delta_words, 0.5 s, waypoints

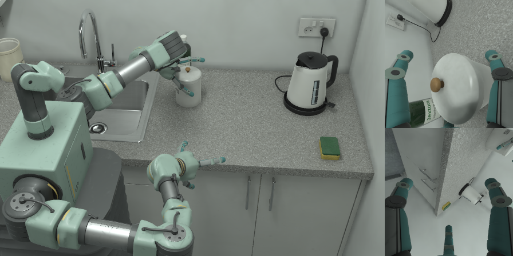R 5 1122 1097, 43 59 68, 32 -81 50, 142, tips 0 -83 146, 72 42 147, -71 41 147. L -20 1138 1616, 83 52 22, -3 43 -90, 142, tips 0 83 146, 71 -41 146, -77 -45 143. Camera 2174, -1 66 75, 100 2 0

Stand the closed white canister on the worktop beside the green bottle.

R right 0 tipaway 0t500499500i500500500m500500500 L left 51 up 30 near 13 tipaway 0t500501499i500500500m504503503
